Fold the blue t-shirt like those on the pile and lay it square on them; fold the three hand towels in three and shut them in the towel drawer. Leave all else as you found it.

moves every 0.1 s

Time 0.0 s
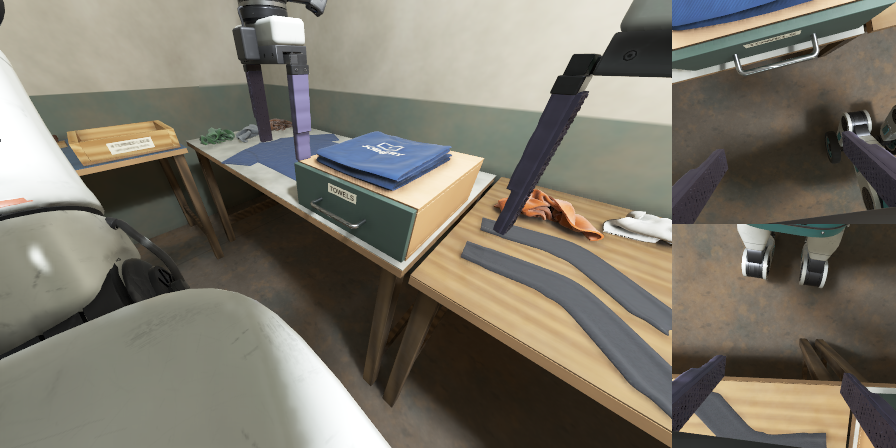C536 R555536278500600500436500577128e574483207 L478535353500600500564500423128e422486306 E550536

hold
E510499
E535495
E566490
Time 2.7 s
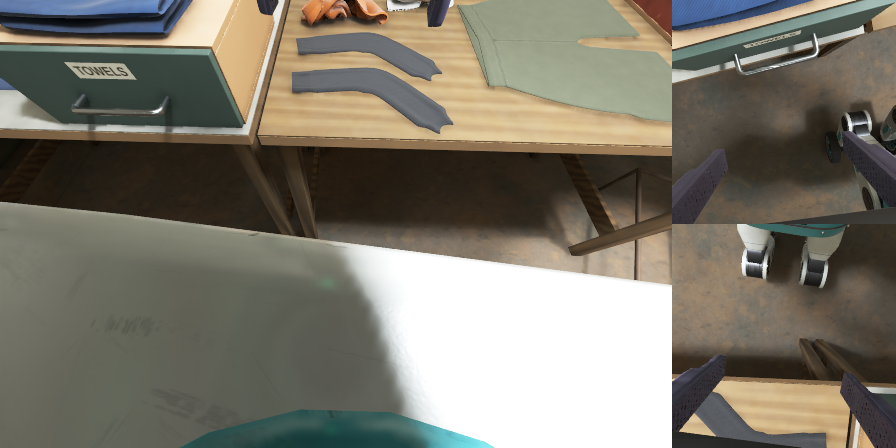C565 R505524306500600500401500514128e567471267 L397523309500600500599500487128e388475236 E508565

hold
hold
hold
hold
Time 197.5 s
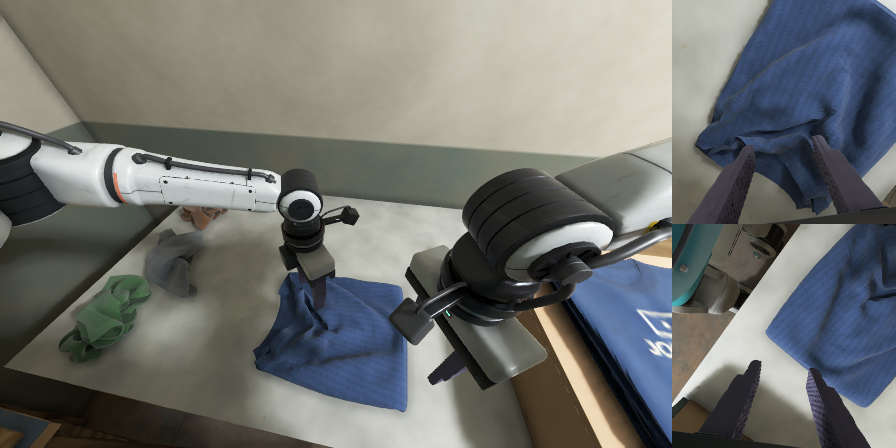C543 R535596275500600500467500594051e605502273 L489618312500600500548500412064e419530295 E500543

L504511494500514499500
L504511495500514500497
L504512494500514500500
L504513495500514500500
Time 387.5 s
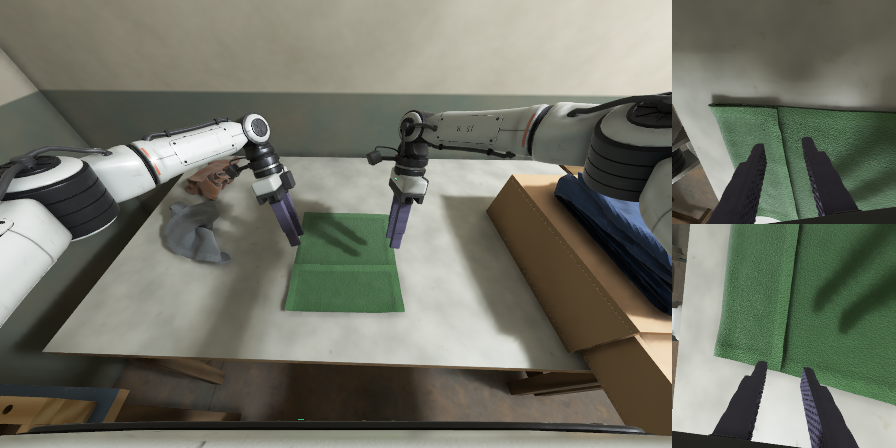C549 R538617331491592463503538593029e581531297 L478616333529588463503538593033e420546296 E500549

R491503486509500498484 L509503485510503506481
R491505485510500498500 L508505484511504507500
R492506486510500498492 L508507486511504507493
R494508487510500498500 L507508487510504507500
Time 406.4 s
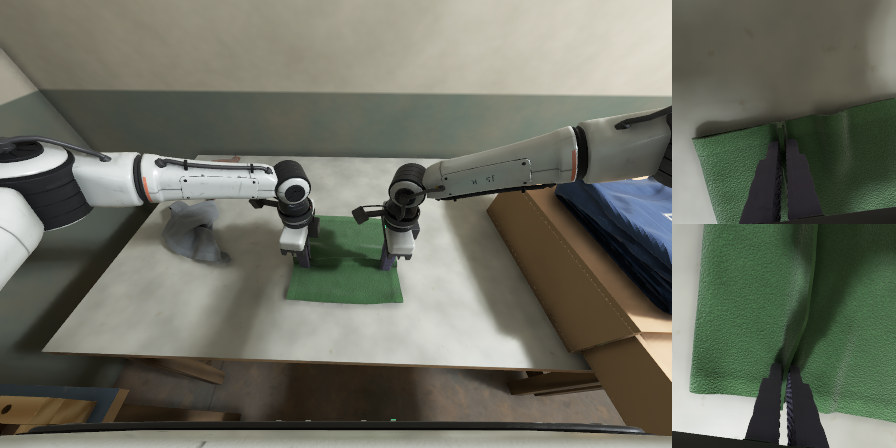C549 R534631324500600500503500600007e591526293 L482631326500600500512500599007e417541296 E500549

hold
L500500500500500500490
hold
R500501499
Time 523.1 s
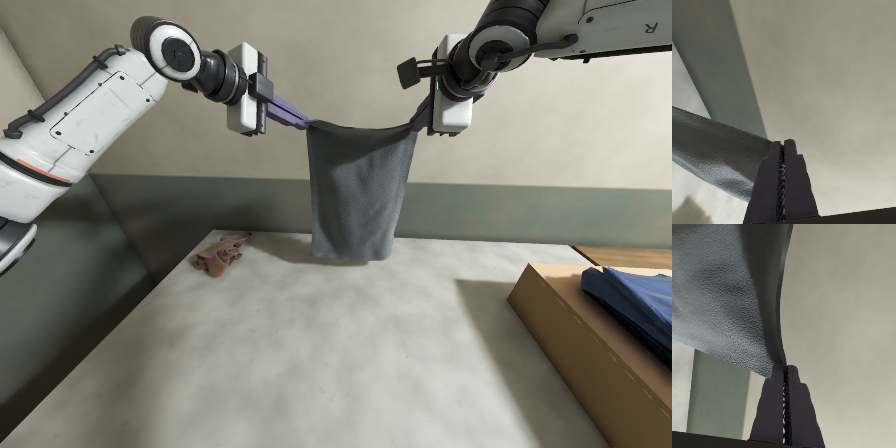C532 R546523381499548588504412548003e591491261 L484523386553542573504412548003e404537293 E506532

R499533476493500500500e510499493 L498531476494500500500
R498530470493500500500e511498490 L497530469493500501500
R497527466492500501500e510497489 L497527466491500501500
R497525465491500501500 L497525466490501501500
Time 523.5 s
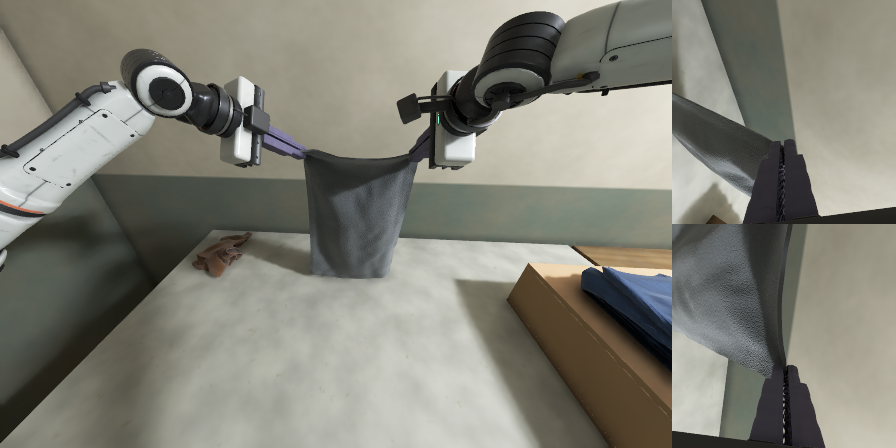C532 R545536368498556583505417556003e596490257 L483536374553550569504417556003e396541289 E506532

R498522465490500501500 L497522465490501501500
R497519464489500500500 L497519464490500501500
R496517462488500500500 L497517462489500501500
R496517460489500501500e507497488 L497517460489500501500
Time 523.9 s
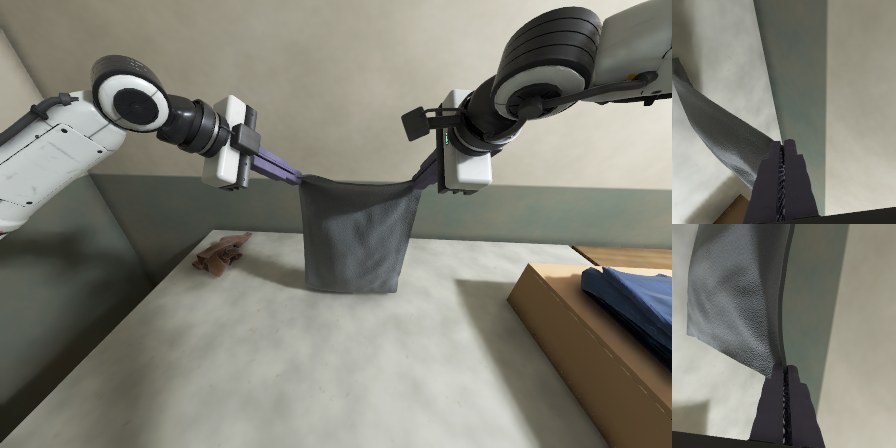C532 R544545352498568573506427568003e600490252 L482545357552560561505427568003e391543284 E506532

R497518460489500501500e507497488 L497517460489500501500e489497490
R498517461489500501500e507499490 L497517461488501501500
R497518461488500501500e507500493 L497518461488501501500
R496519461487500501500e506501495 L497519461488500501500
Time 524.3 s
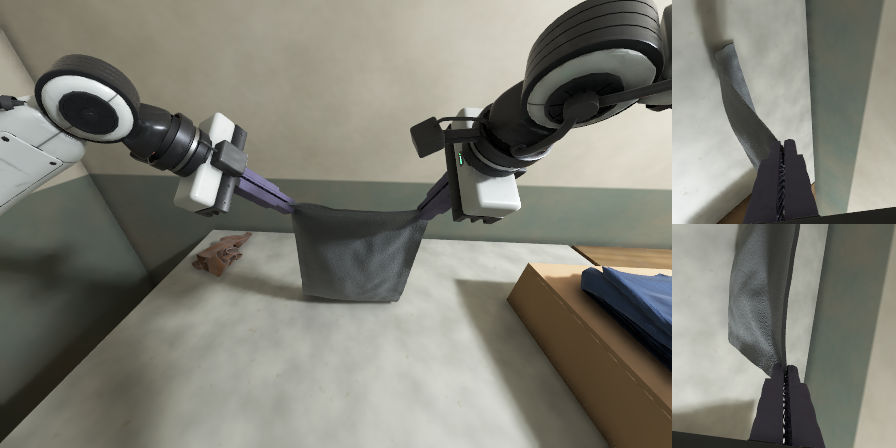C532 R542553334497579561507439579003e603489247 L480553340552570550506439579003e386543280 E506532

R496519461487500501500e505501496 L497519461487500501500
R497519460487500501500e505502496 L497520460486501502500
R497520461486500501500e505503498 L497520461486501502500
R497521462486500501500e504503500 L497521462487500501500
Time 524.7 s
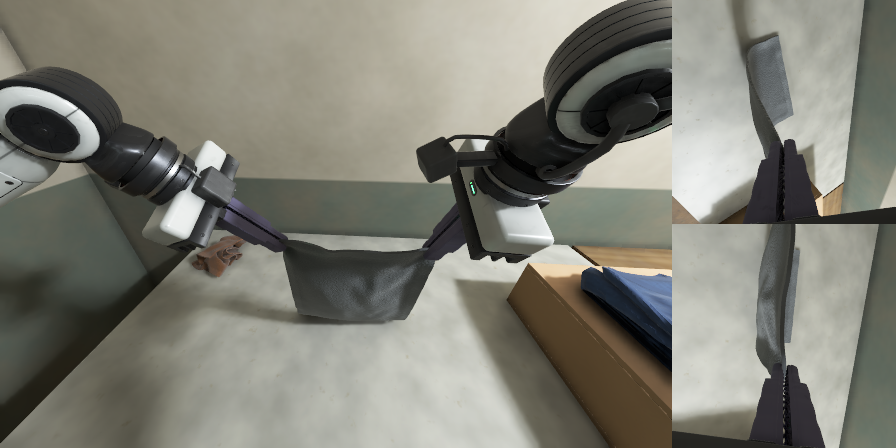C532 R541562317495589545508455589003e606489245 L479562322550579535508456589003e382543276 E506532

R497523465487500501500 L497522465487500501500
R497525468488500501500 L497524468487500501500
R498528471489500501500 L498528471489501501500
R498531474490500501500 L498531473490501501500
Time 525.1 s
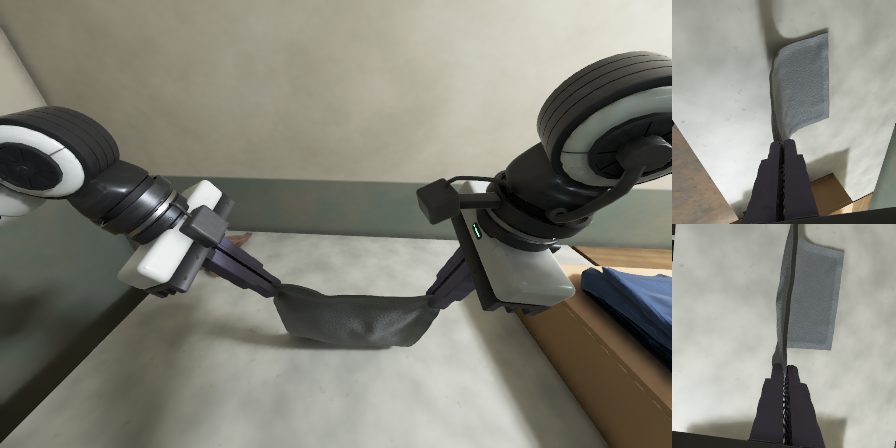C532 R539573302494596528508472596003e608492247 L478573307549585520508472596003e379546272 E506532

R498533476491500501500e499506509 L498533476491500501500
R498535477491500501500 L498535478491500501500
R498536478491500500500 L498536479491500500500
R498535479491500500500 L498536479491500500500
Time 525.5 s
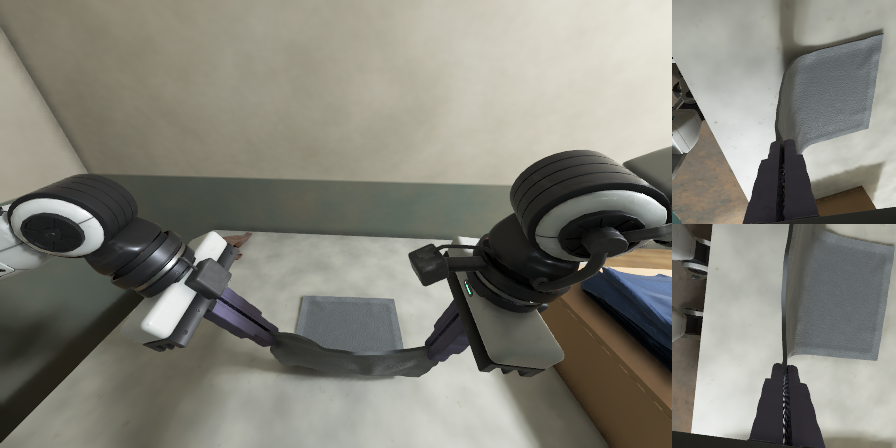C532 R538588292493599515508486599003e607495252 L477588297548587508508486599003e376550268 E506532

R499535481491500501500 L498535480491500501500
R499535482492500501500e497512516 L499534482492500501500
R499528486493500501500e496509513 L499529487493500501500
R499520491495500501500e497507510 L498521491495500501500
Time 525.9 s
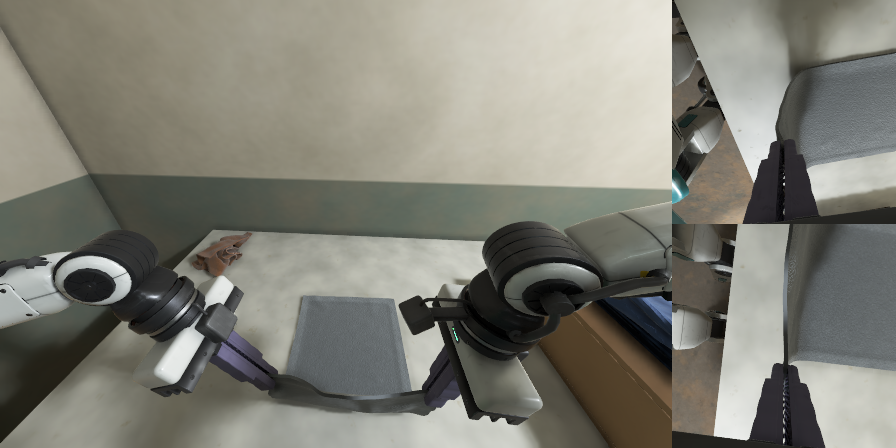C532 R538603284492600503509498600003e605500259 L476603289547588498508498600003e375555265 E506532

R500510496e499505505 L499510495
R500503498
hold
L500500500
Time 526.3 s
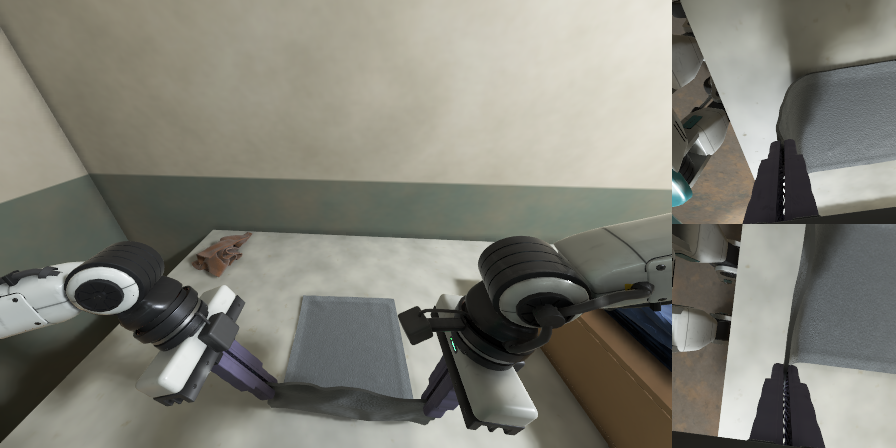C532 R538606283491600501509500600003e605501260 L476606288547588496508500600003e375555264 E506532

hold
hold
hold
hold
E495515
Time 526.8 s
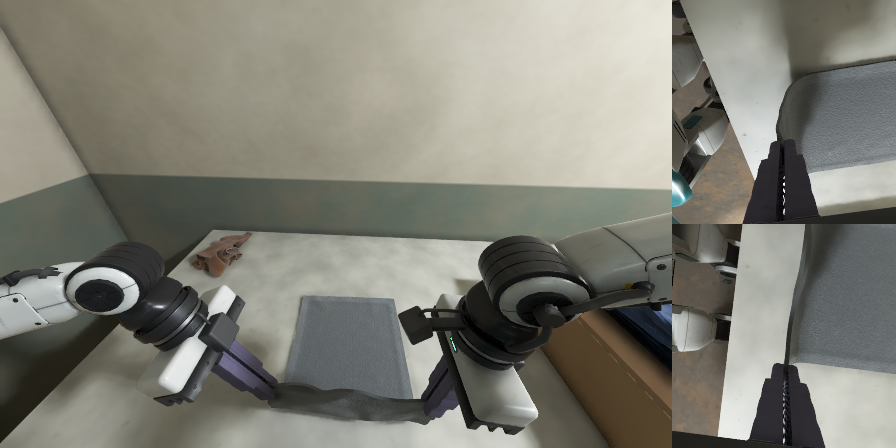C532 R538606283491600501509500600003e605501260 L476606288547588496508500600003e375555264 E506532

E487540
E479562
E478565
E484547
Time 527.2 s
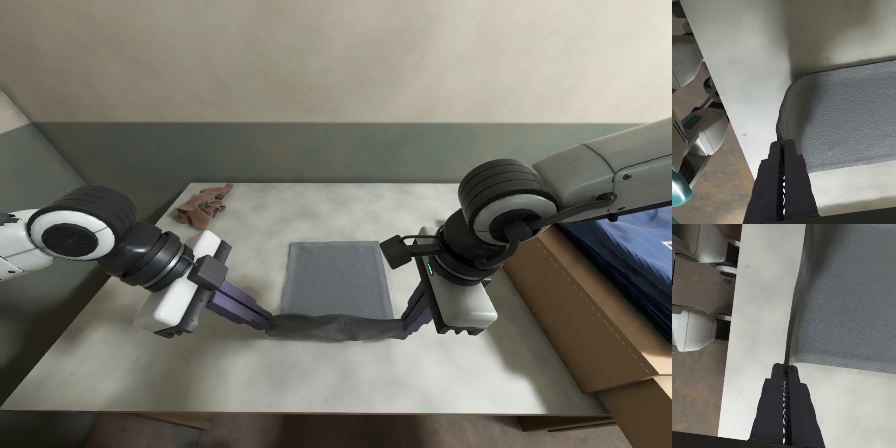C546 R533600287491600500500500600003e602495270 L471600288547588500500500600003e372549255 E501546

hold
hold
hold
hold
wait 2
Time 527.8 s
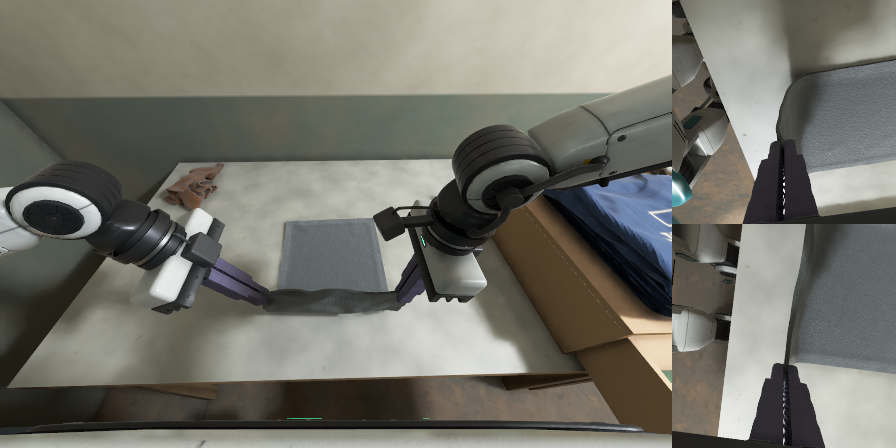C549 R532598289491600500498500600003e601494273 L470598288547588501498500600003e372548253 E500549

R499501504498500500500 L499501504498500500500
R498502508496500500500 L499502508496500500500
R498504513494500500500 L499503513494500499500
R498504517493500500500 L498504516493500500500
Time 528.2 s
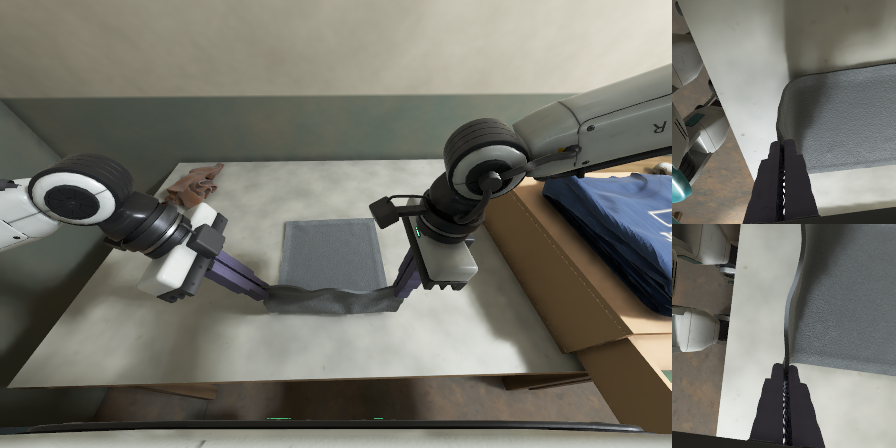C549 R531599292491599495499505600003e600497276 L469599291547588496498505600003e373549256 E500549

R499505518492500500500 L498505517492500500500
R500506518492500500500 L499505518492500500500
R499506518493500500500 L500506518493500500500
R499506517493500500500 L500506518493500500500e511503516
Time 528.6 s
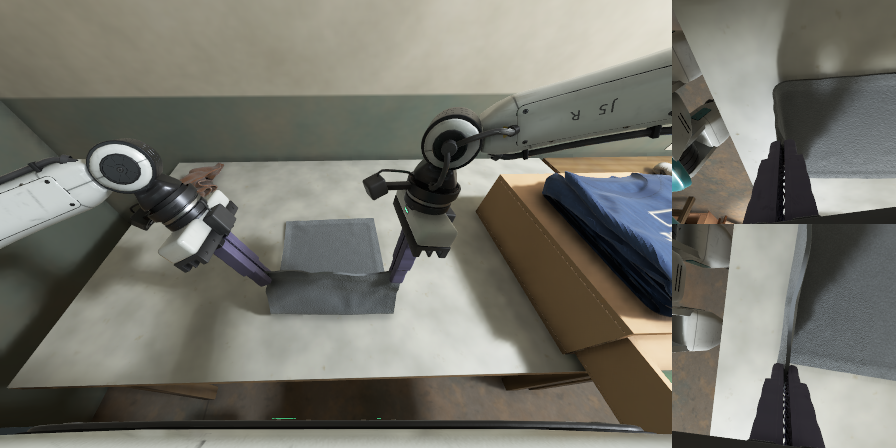C549 R531601300491598483498517598003e598503282 L469601299547587485499517598003e378552263 E500549

R500506517493500500500 L499506517493500500500e511503515
R500507517493500500500 L500507517493499500500e512503515
R500508516493500499500 L500508517493499500500
R500509516493500499500 L499509516494500500500
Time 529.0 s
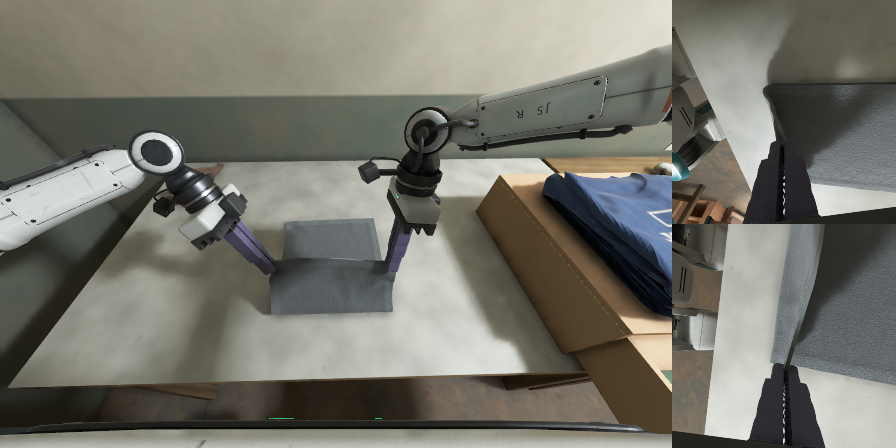C549 R531605307492595471498529596003e593510288 L469605307548585476498529596003e383554270 E500549

R499510516494500500500 L500510515494500500500
R500511516494500500500 L500511516493500500500
R501512515494500500500 L500512516493500500500
R500513515493500500500 L500512514494500500500
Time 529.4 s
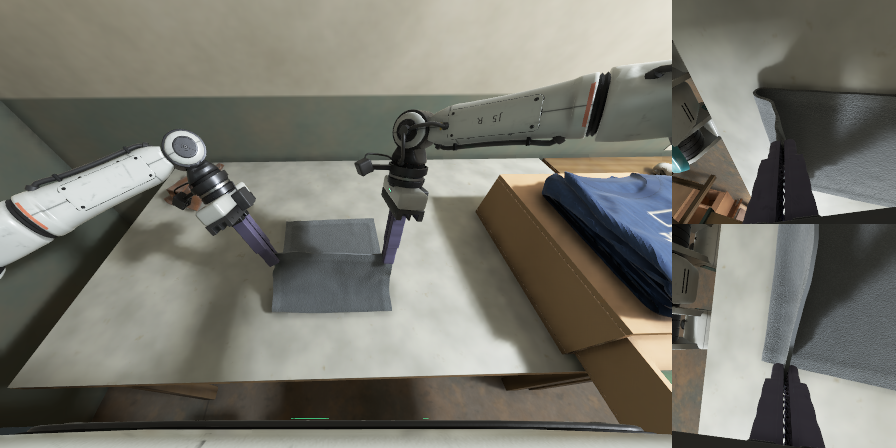C549 R531610314492592462498538592003e587519293 L469610313548581466499539592003e390556277 E500549

R499513514494500499500 L499513513494500501500
R499513513494500499500 L499514513494500501500
R500514512495500500500 L500514512495500500500
R500515511495500500500 L500515511495499500500
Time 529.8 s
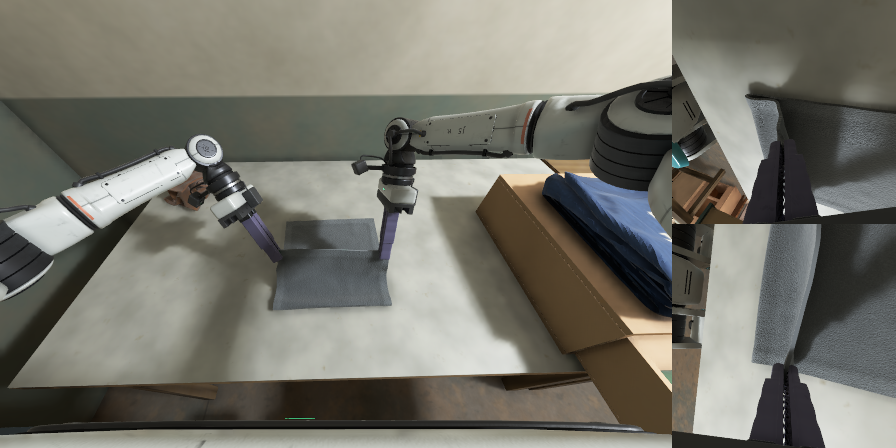C549 R530616320492588453499547588003e579528297 L468616319548578459499547588003e398559282 E500549

R500516510495500500500 L500516510495499500500
R500517510496500500500 L500516510496500500500
R500518510496500499500 L500517510496500500500
R500517509496500499500 L500517509496500501500
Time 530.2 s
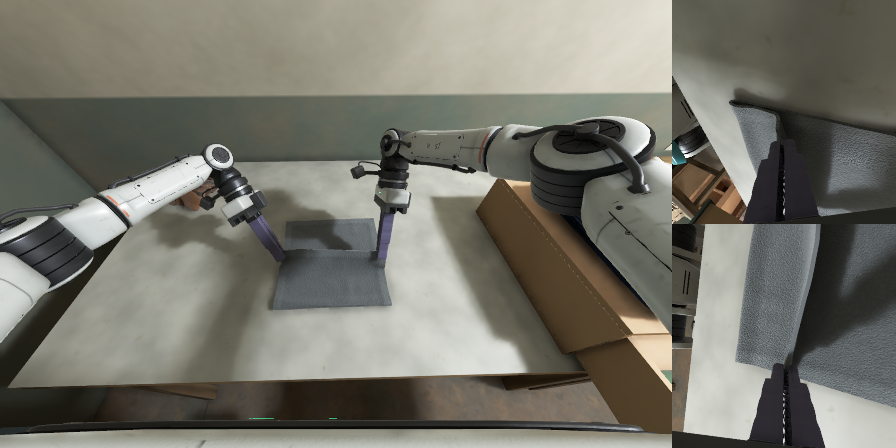C549 R530623325492584446499554584003e569540299 L468623324548574454499554584003e407562286 E500549

R500515506497500500500 L500515507496500501500
R500511504498500500500 L500510505
R500505502 L500505502499500500500
L500502500
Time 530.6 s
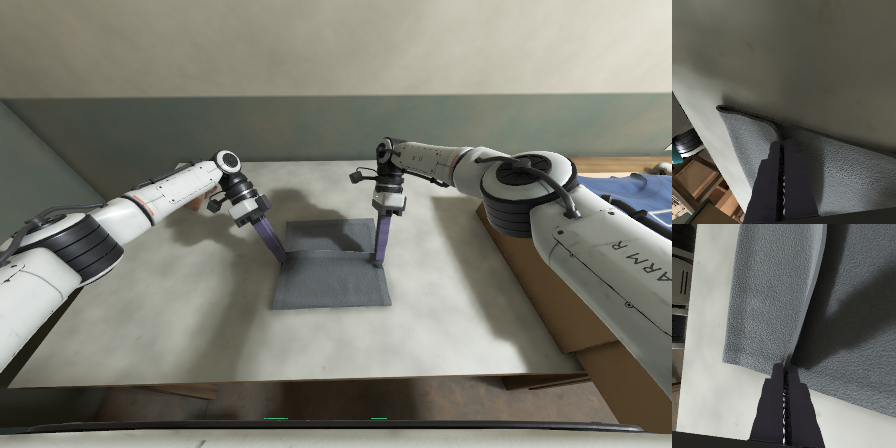C549 R530628326492582443499557582003e561548298 L468628326548572450498557582003e413564289 E500549

hold
R500500500499500500500
hold
hold
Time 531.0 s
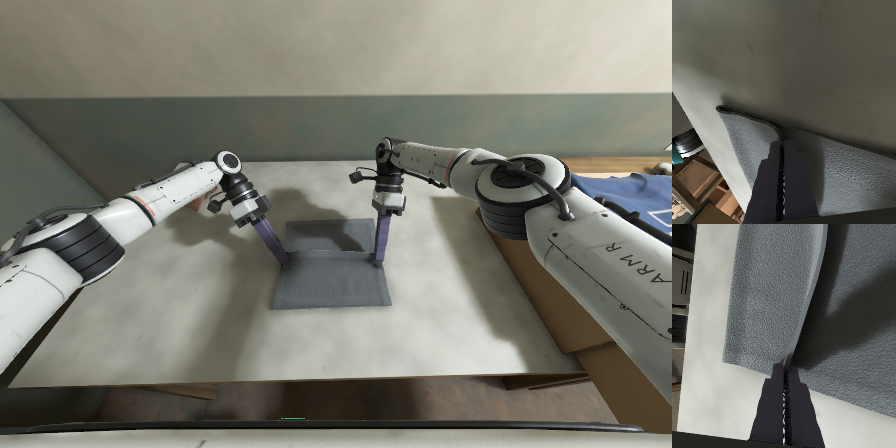C549 R530628327492581443499557582003e559549298 L468628326548572450498557582003e413564289 E500549

hold
hold
R500500499500500500510 L500500499500500500510
R500500499500500500512 L500500499500500500512
R501500499 L500500498
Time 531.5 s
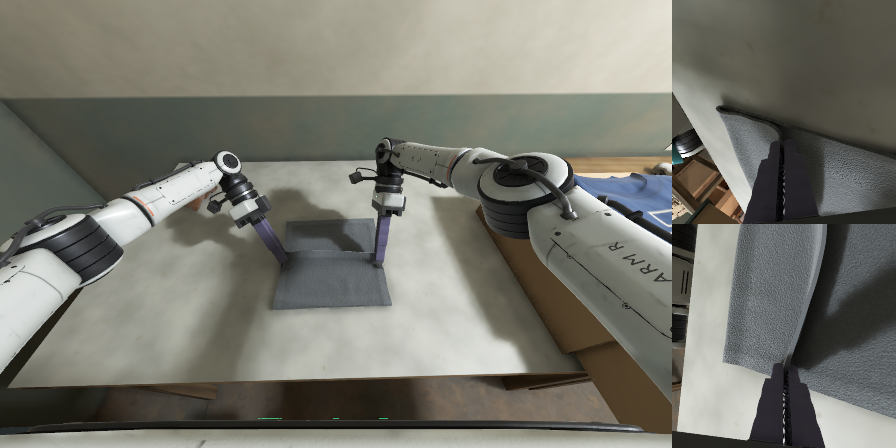C549 R530628326492582443499557582003e560548298 L468628325548573451498557582003e413564289 E500549

R500500498500500500519 L500500498499500500519
hold
R500500499 L500500499
L500500499
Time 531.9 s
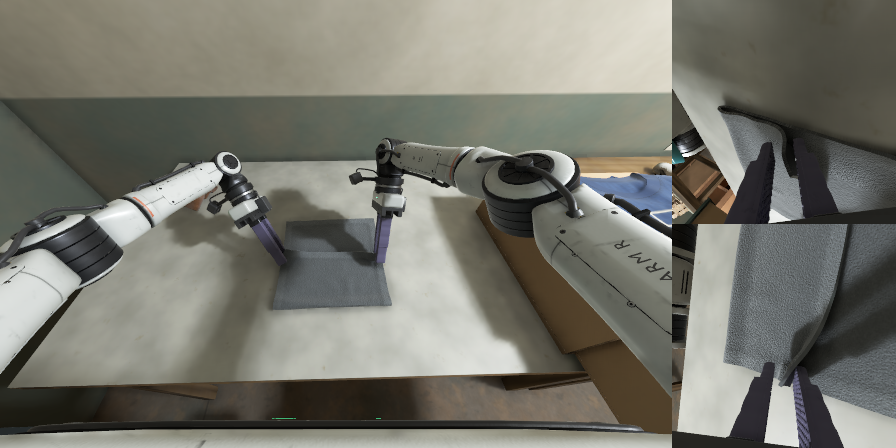C549 R530628326492582443499557582022e561547298 L468628325548572450498558582022e413564289 E500549

hold
hold
R500495505503500500500 L500495505503500500500
R500490510505500500504 L500490511506500500504
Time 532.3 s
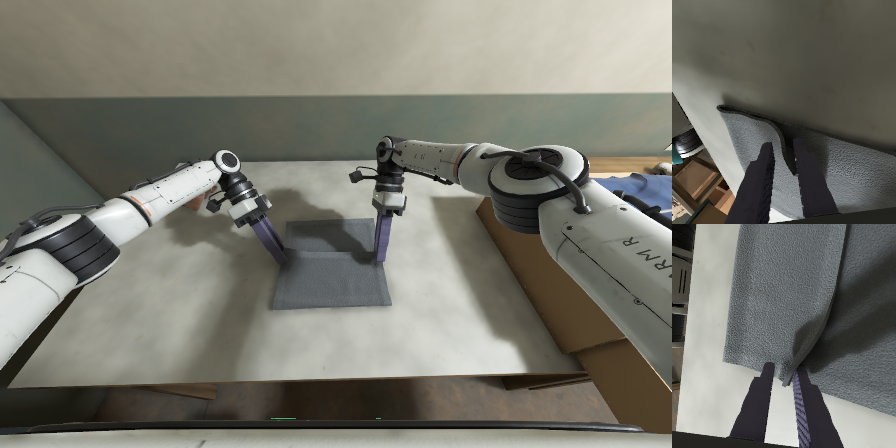C549 R530626327492583445499555584022e562546299 L468626326548574452499555583022e412564288 E500549

R500486516508500500500 L499487516508500501500
R499486520511500500507 L499486520510501502506
R499488522511500499500 L500487521511502505500
R499490520511500499509 L501490519511503508509
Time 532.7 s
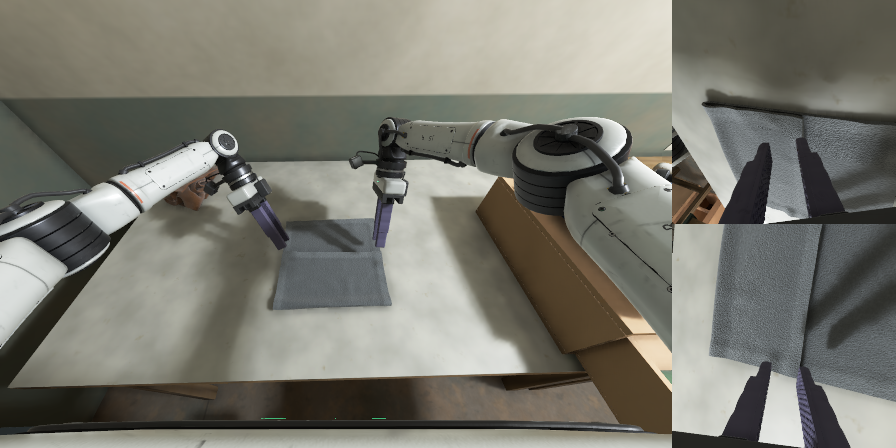C549 R530621336493591458499542591031e566538299 L468621335542583463498542591031e411559290 E500549

R498492520511499499500e501481500 L501492518511503509500
R499493520510499499500e499484499 L501493518510503509500
R498494519510499498500e501488498 L501495518510503509500
R498496520511500498503e503492499 L501496519510503509503e507486505
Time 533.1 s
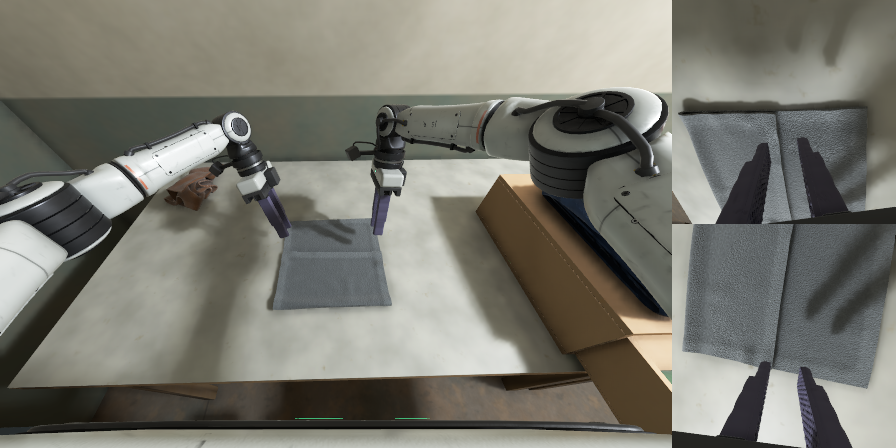C549 R529618344496596474499526596034e566531299 L469618343529593475498526596034e414553293 E500549

R498498522511500499500 L501497520510503509500
R497499524510499499500 L501499523510502510500
R496504529509499498500 L501504527510501510500
R495508533509500498500 L501508531509501510500
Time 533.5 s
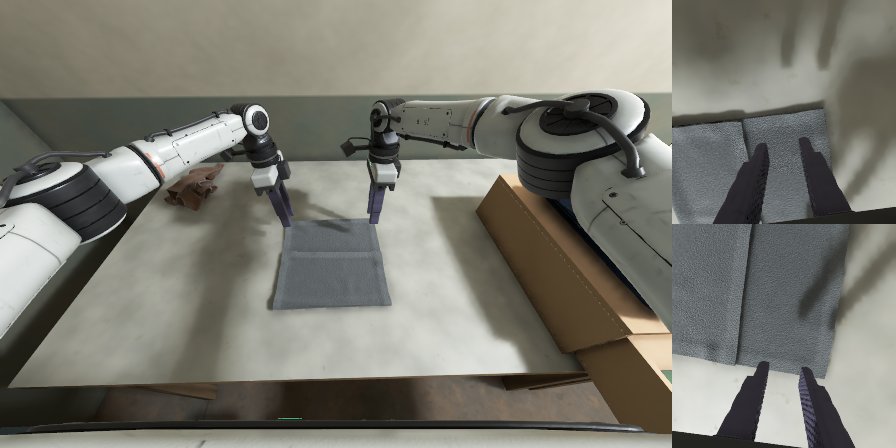C549 R528618356498599488498512599034e563532299 L469618354514598489498512599034e421549296 E500549

R496512531510500499500 L501512530509501511500
R497515526509500499503 L501515524509501511503
R498519515506500499500 L501519514507501508500
R498522506504500499500 L500522505
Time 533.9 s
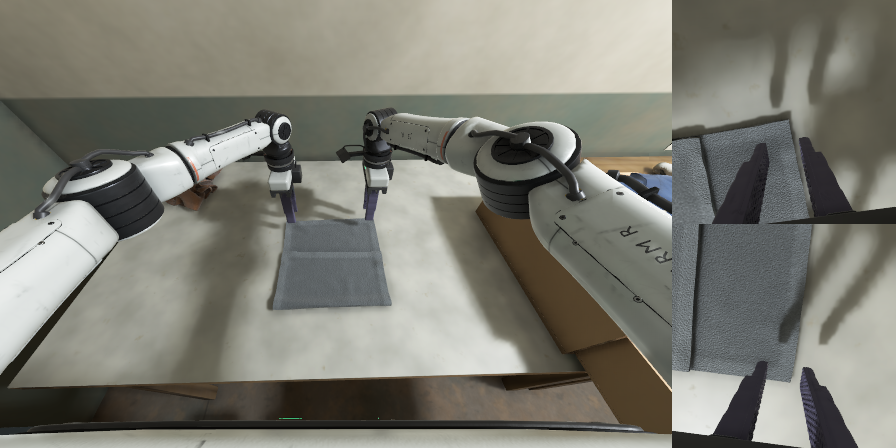C549 R527626365500600499498501600037e555539299 L469626362500600499498501600037e432549298 E500549

R500521502 L499521501501500501500
R500517500 L500517500
R501509500 L500510500
R500503500 L500503500501500500500
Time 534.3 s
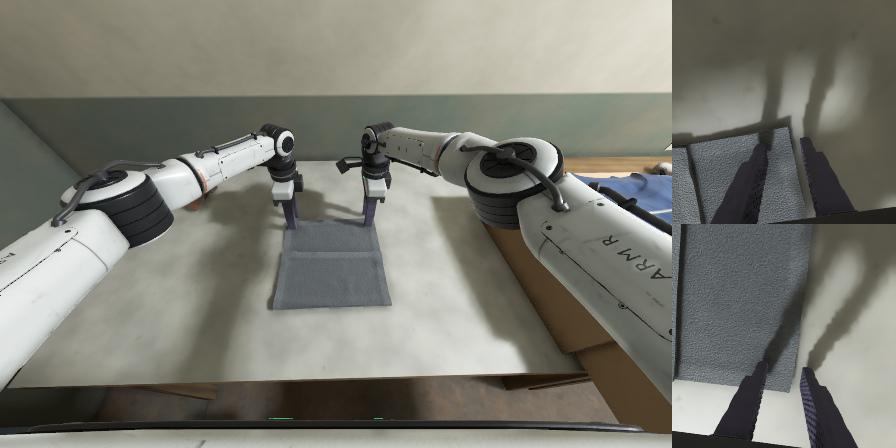C549 R527632365500600500499500600037e554544298 L469632362500600500498500600037e434553297 E500549

hold
hold
R500502500 L500502500
R500504500 L500504500
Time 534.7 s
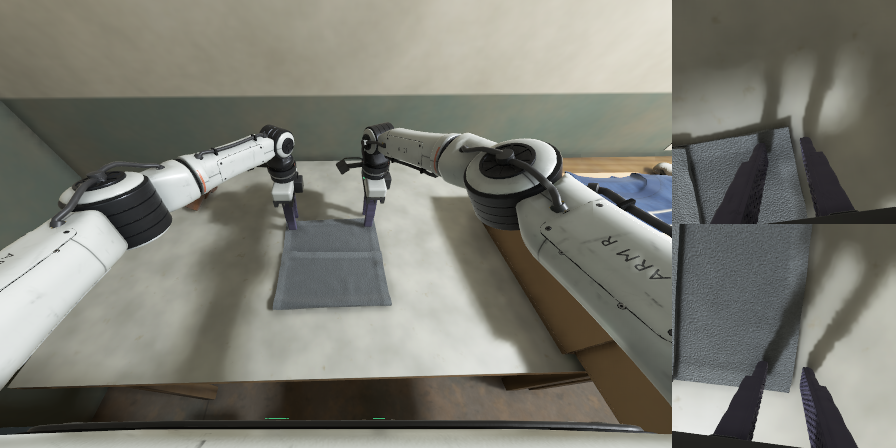C549 R527632365500600500499500600037e554544298 L469632362500600500498500600037e433553297 E500549

R500505500 L500505500
R500505500 L500505500
R500505499 L501505499
R500505499 L501504499
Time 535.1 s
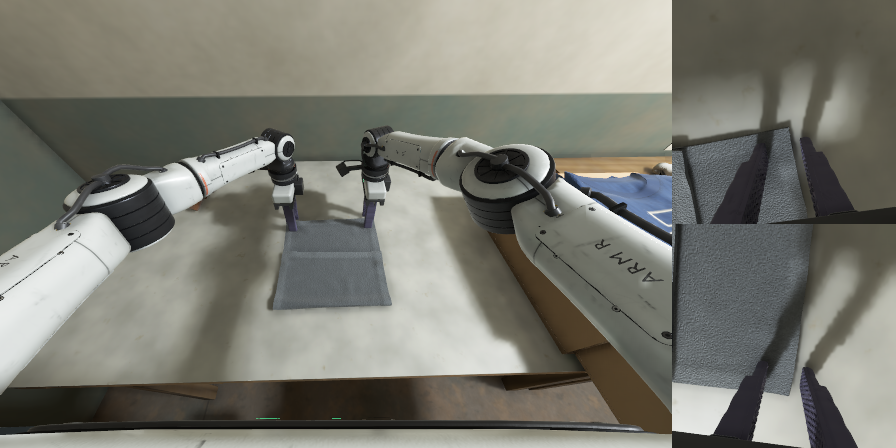C549 R527634366500600500499500600037e553545298 L469634362500600500498500600037e434554297 E500549

L501504500
hold
hold
R500505499500500500495 L500504499500500500495
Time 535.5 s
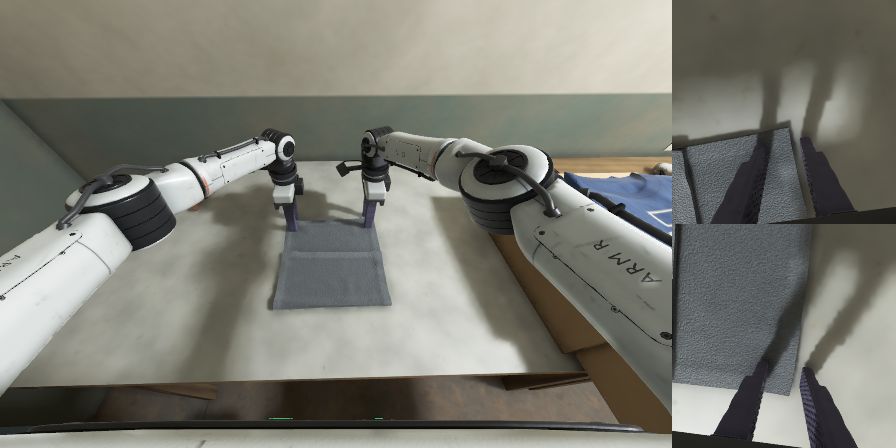C549 R527634366500600500499500600037e553546298 L469634363500600500498500600037e434554298 E500549

R500505498500500500490 L500504498500500500490
R500505497 L501504497
R500505496500499500486 L501504497500500500489
R500505496 L500504498
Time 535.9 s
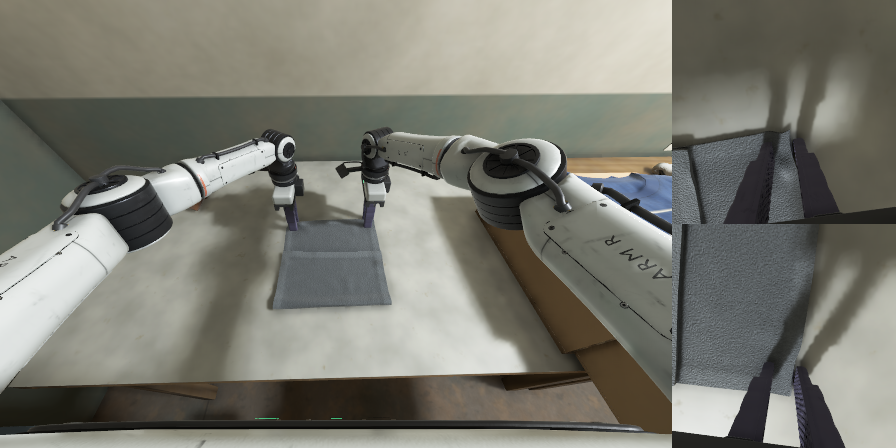C549 R527634364500600500498500600023e555544299 L470634362500600500498500600023e433554298 E500549

R501505499500500500493 L500504498500500500494
R500505498 L500504498
R500505498500500500496 L500504498500500500496e496498500
hold
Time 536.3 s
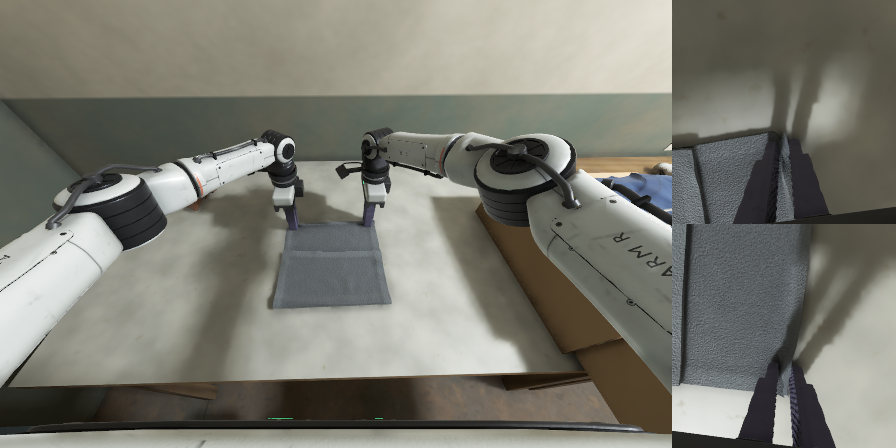C549 R527634364500600500498500600014e557543299 L470634361500600501498499600013e431553297 E500549

R501505498500500500496 L500504498499500500496
R501505497 L500504497
R501505498499500500496 L499504498500500500497
R501505497499500500500 L499504497
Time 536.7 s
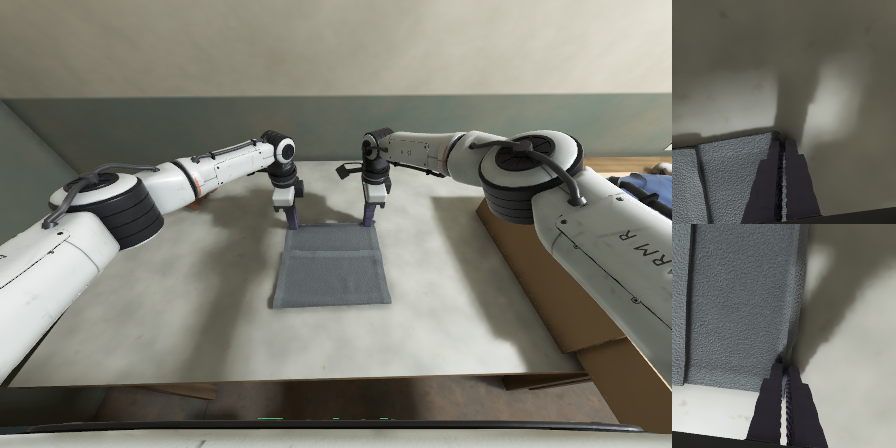C549 R527634363500600500498500600006e558542299 L470634360500600501498499600005e431553297 E500549

R500505497 L499504497
L499504496
R501505496
R501505496499500500490 L499504497499500500490
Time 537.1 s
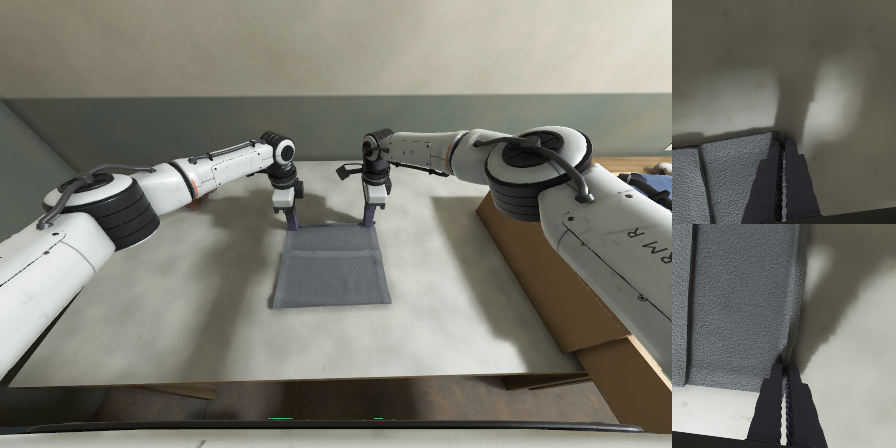C549 R527634362500600501498499600005e559541299 L470634359500600501498499600004e429553297 E500549

L499504498
hold
hold
hold
R501500498501500500500 L499500499501500500500
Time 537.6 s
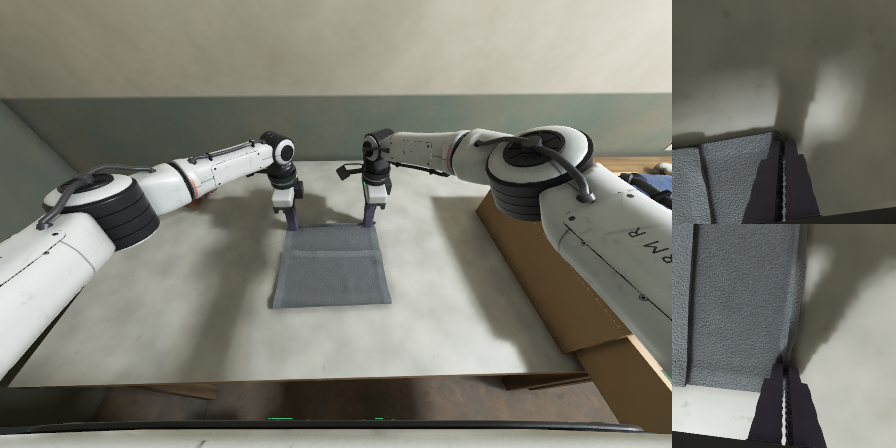C549 R527634362500600501498499600005e559541299 L470634359500600501498499600004e429553297 E500549

R501495498502500500500e513493501 L499494498502501501500
R502488498503500500500 L499487498503502501500
R503481498504500500500 L500481498504502500500
R502478497505500500500 L500479497505502500500
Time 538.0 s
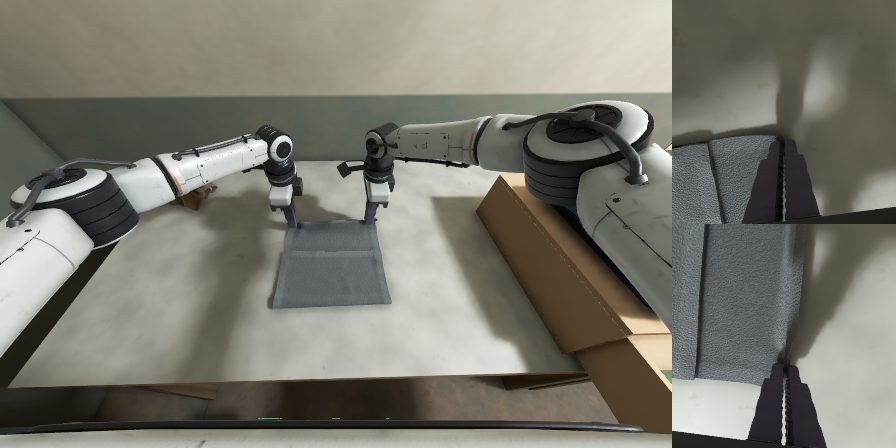C549 R527627361500600507498493600005e566534299 L470628358500600506501494600004e423551296 E500549

R501480495505500500500 L499479496505501500500
R500480493505501500500 L499480494505500500500
R501480492505501500500e518481495 L500480493505500500500
R501481490505500500500e518482494 L500481491505500501500
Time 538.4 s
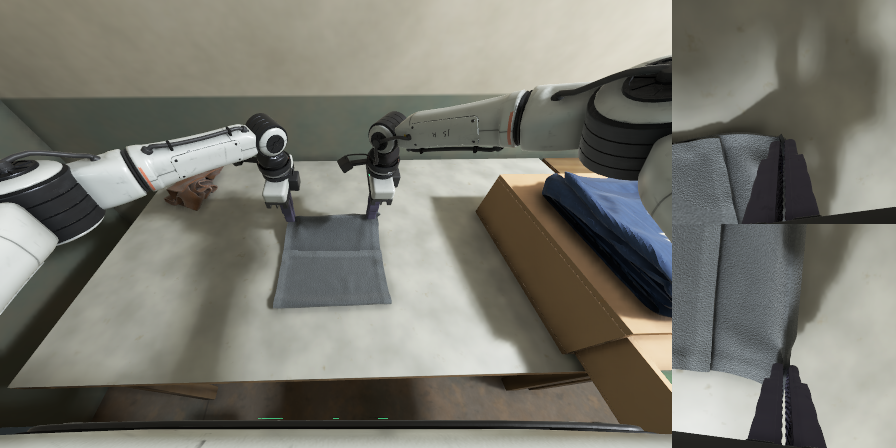C549 R527619358500599515499485599005e574524297 L470618355500599515502485599004e416547294 E500549

R500482489505500500500e514482494 L500483489505500501500
R501484489504500500500e511482493 L499485488504500500500e487490494
R501487488504500500500 L500487488504500500500
R501488487504500500500 L500487487504500500500
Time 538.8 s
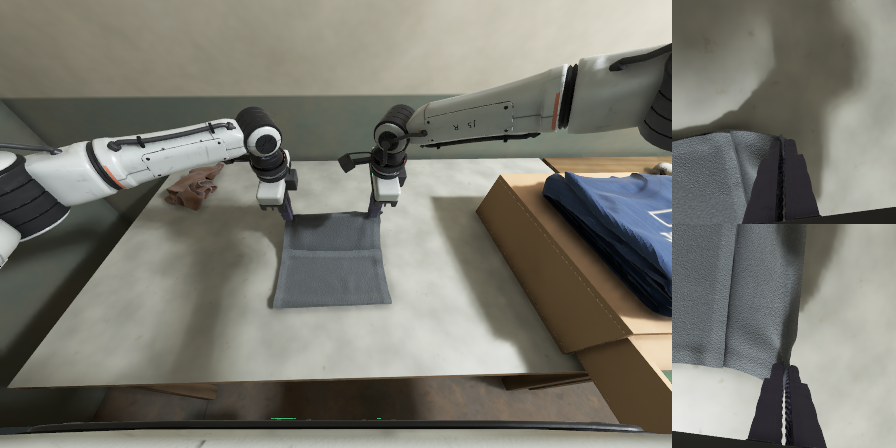C549 R527612352499598522499478598004e580516294 L470612350500598522502478598004e409543292 E500549

R501489485503500500500 L500489485503500500500
R500490484503500500500 L500490484503500500500
R501491482503500500500e511490493 L500491482503500501500
R501492480503500500500e514496494 L500492481503500501500
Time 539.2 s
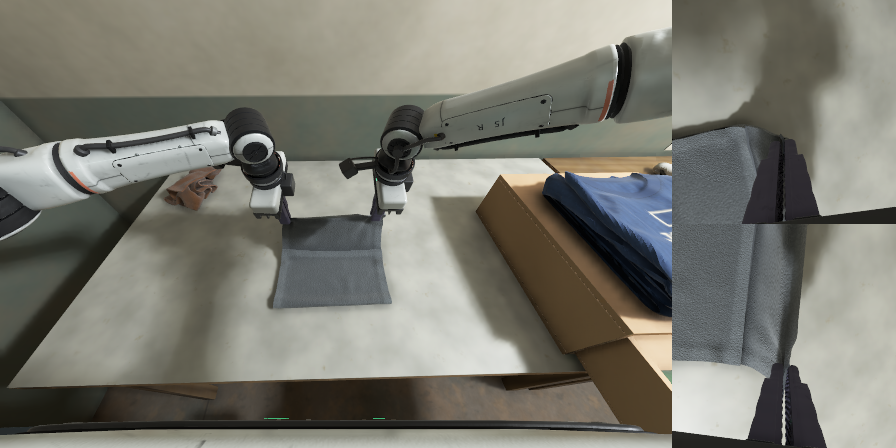C549 R528607345499596527499473596004e585510291 L470607342500596527502473596004e404541290 E500549

R501493480503500500500e512495494 L500493481503500500500
R500495484503500499500e506493495 L500496483503500500500
R500497488502500499500e503494496 L500498487
L499499494
